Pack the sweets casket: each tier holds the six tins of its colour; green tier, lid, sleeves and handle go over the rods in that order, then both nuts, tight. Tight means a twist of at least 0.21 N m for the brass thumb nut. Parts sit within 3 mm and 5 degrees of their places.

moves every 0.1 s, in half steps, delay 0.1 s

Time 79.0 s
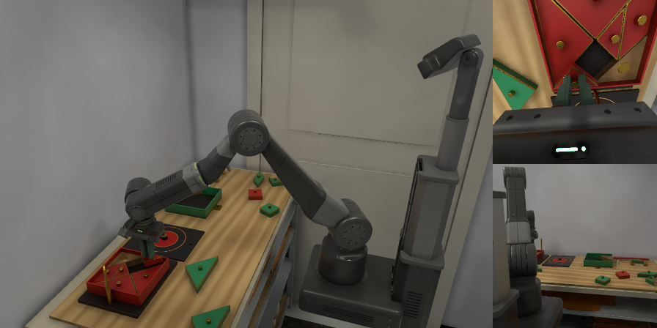C525 R425698504501600505405499532011e503589494

R504510499
R502510502
R502508502
R504508501
R506510501
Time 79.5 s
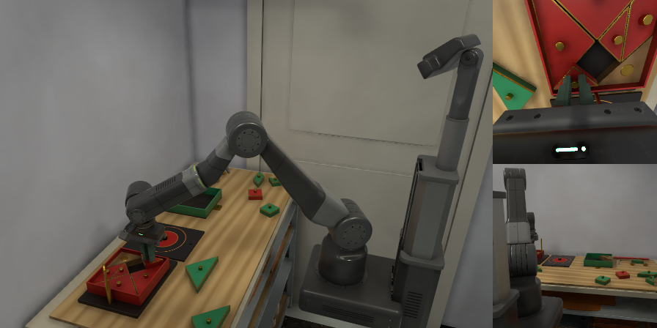C525 R425701504501600505405499532011e502590494

R502498500
hold
hold
hold
hold
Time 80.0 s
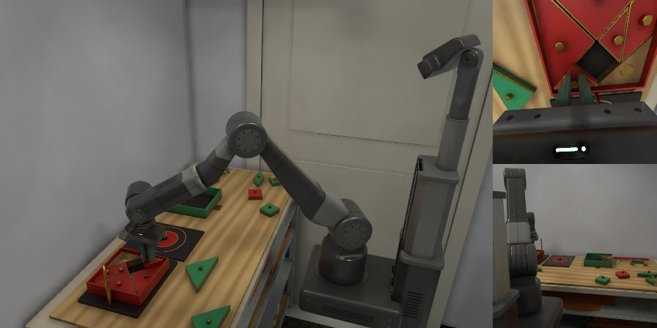C525 R425701504501600505405499532011e502590494

R502498502
R502500502
R504504501
R504508501500502500500
R505514503
R505518503
R500498500500500500500
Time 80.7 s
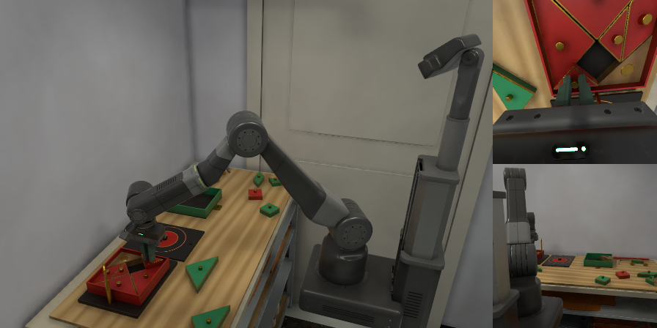C525 R425701504500600504406499533011e502590494

R502498500502500498500
hold
hold
hold
R502500502
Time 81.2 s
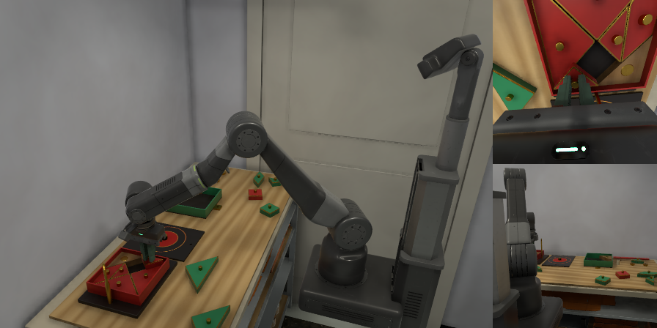C525 R425701504501600504406499533011e502590494

hold
R505496509
R509490521
R509490521
R506494511
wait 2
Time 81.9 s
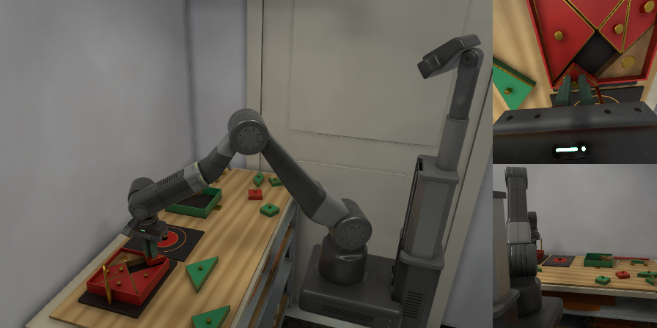C525 R427699507501600505406499533011e503589496

hold
R502500500
R502504500
R502506500
R500508500
R502510500
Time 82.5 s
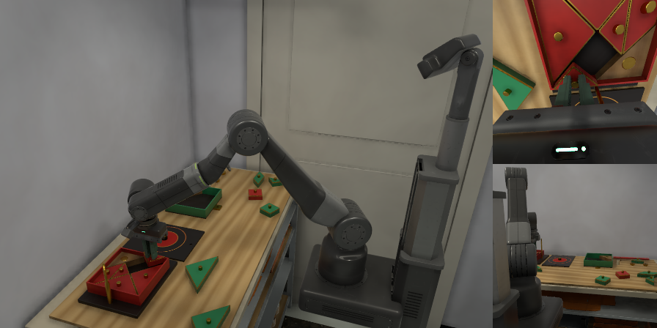C525 R426701507501600505406499533011e502590496

R502510502
R504508501
R506508501
R506508501
R505508503
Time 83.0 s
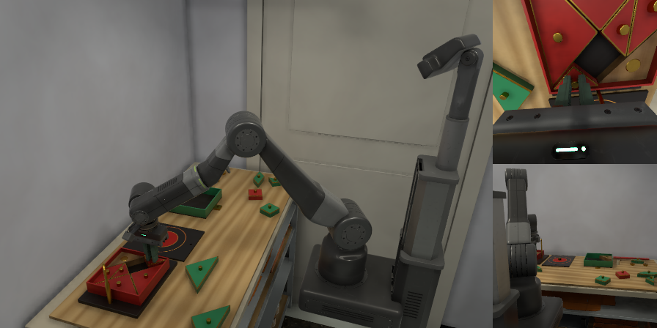C525 R427704507501600505406499533011e501591496

R504510501
R504510501
R502506502
hold
hold
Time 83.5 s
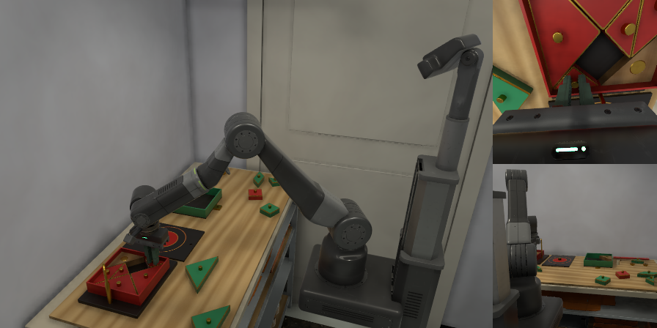C525 R427706507501600504406500533011e500592496

R502500500502500500514
R502500500502500500509
hold
hold
hold
R502500502
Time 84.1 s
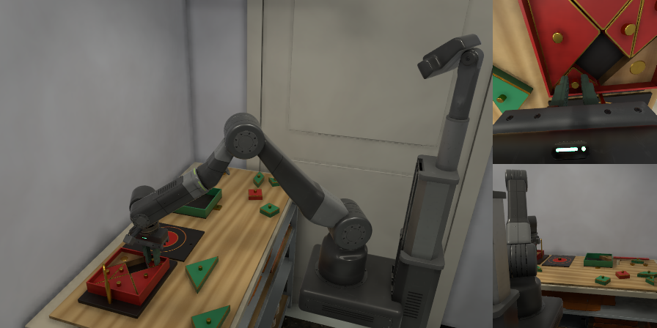C525 R427706507501600505406500533020e500592495

R502490502
R502460502
R505434503500502500510
R509436509498506502500
R518456524498516500500
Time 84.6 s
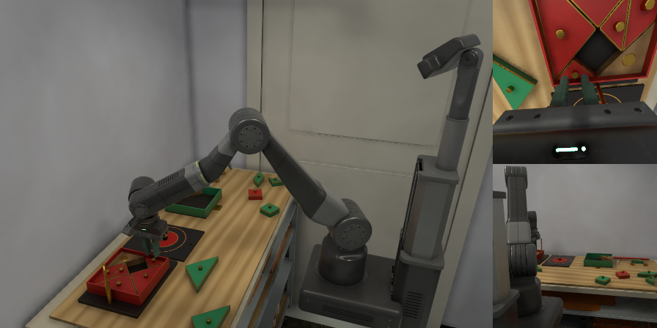C525 R428695508501600505406499535020e505587496

R540476555500534500500
R559490584500552500500
R571496599498562500500
R574498602498564500500
R574498602500564502500
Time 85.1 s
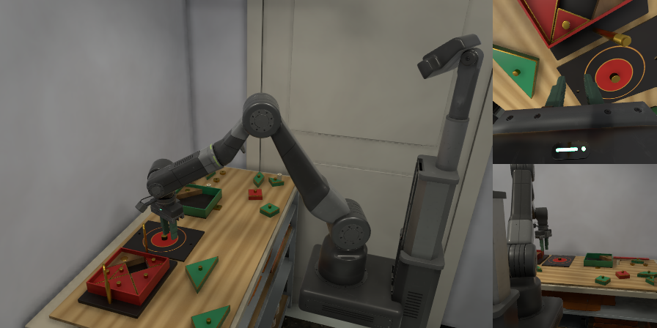C525 R443692530502600503433500574030e514579508

R576498602500566500500
R576498602500566500500
R574498602500564500500
R574498602500564500500
R574498602502564500500
